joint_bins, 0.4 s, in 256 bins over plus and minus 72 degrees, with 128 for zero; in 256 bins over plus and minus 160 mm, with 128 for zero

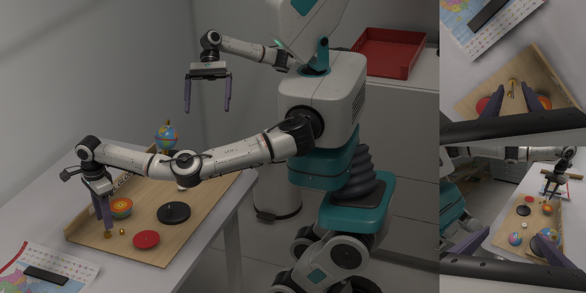R joints 69 35 -49 88 112 -90 132, 463 -50 975, -20 73 -65, 98 21 -7, 128. L joints 78 36 -58 39 -115 97 56, 605 434 822, 0 0 -100, 84 -55 0, 48. Torso joints 274. Base. Camera -430 1705 2018, 38 -77 -52, -92 -39 -8

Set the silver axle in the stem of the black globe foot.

128 128 128 128 128 128 128 255 127 128 128 128 128 127 128 96 128 128 128 128
